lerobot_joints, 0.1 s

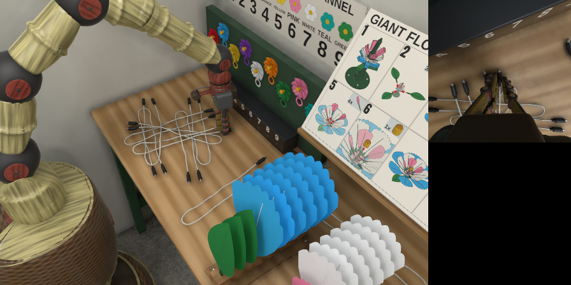R joints -2 22 24 89 0 42 15, 642 16 20, 5 -1 -100, -23 -97 -1, 10. Torso joints 75. Camera 179 -831 919, 32 63 -71, 88 -48 -4
{"j1.pos": -1.5, "j2.pos": 21.6, "j3.pos": 24.0, "j4.pos": 89.0, "j5.pos": -0.5, "j6.pos": 42.3, "j7.pos": 15.5, "grip.pos": 8, "t1.pos": 74.6}

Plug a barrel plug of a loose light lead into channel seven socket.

{"j1.pos": -1.6, "j2.pos": 21.4, "j3.pos": 23.9, "j4.pos": 89.2, "j5.pos": -1.1, "j6.pos": 42.7, "j7.pos": 15.7, "grip.pos": 0, "t1.pos": 74.4}
